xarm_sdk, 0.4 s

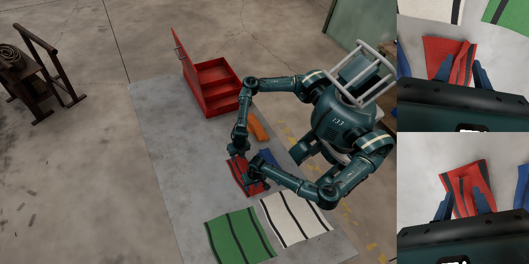R 507 -101 58, 0 -1 -100, -100 1 0, 40. L 514 80 59, 0 0 -100, 100 -2 0, 40. Base. Camera 951 616 1319, -19 -59 -78, -94 34 -3
right.set_servo_cartesian([506.9, -101.2, 58.0, 180.0, -0.4, -90.3])
right.set_gripper_position(309)
left.set_servo_cartesian([513.9, 79.9, 58.6, -179.9, 0.3, 89.1])
left.set_gripper_position(310)
base.move(0.0, 0.0, 0.0)

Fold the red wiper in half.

right.set_servo_cartesian([491.2, -97.3, 55.4, 181.0, -0.4, -90.3])
right.set_gripper_position(158)
left.set_servo_cartesian([495.8, 63.6, 55.9, -180.8, 0.3, 89.1])
left.set_gripper_position(187)
base.move(-0.1, -0.3, 0.0)
